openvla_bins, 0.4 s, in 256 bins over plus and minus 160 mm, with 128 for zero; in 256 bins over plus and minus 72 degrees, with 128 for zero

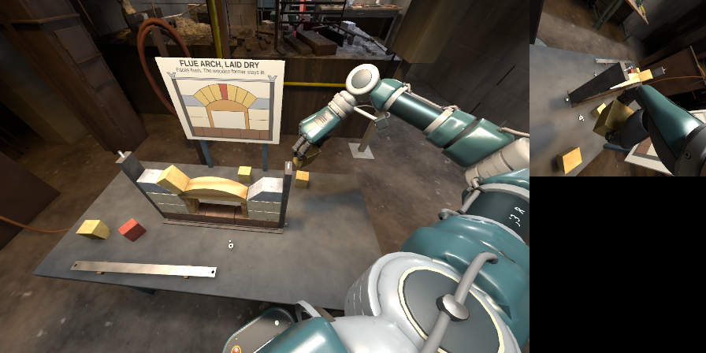R 136 -78 560, -12 49 87, -86 38 -33, 51, tips 15 14 125, 24 79 126, 6 80 125, -10 43 56, -22 42 51. Base. Camera 682, 0 -66 -75

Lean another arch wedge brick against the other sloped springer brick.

70 111 82 140 91 105 95 128 128 128 128 128 128 128 128 128 128 128 128 128 128 128 128 128 128
